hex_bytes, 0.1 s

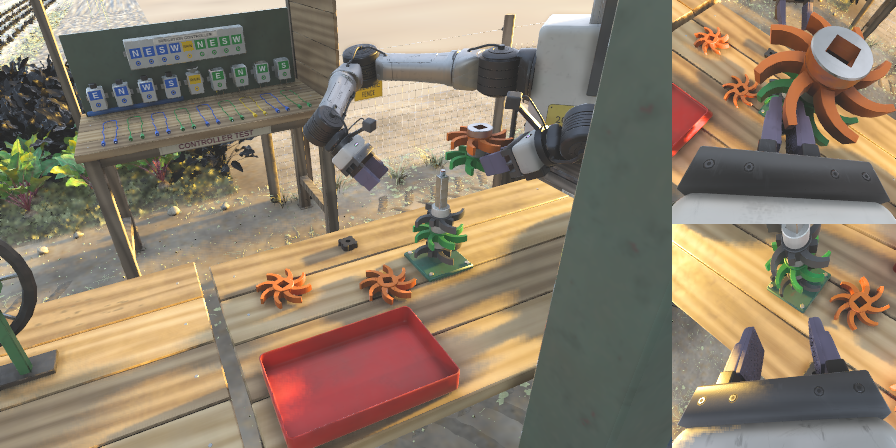R 62 501 1020, 68 66 -31, -40 -1 -91, 52. L 271 392 828, -67 50 55, 63 0 78, 9. Base. Camera 1491, -3 52 85, 100 7 0

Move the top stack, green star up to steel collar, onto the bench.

8917DA7E773F8E588472A7428047AE800800800FFB800800800
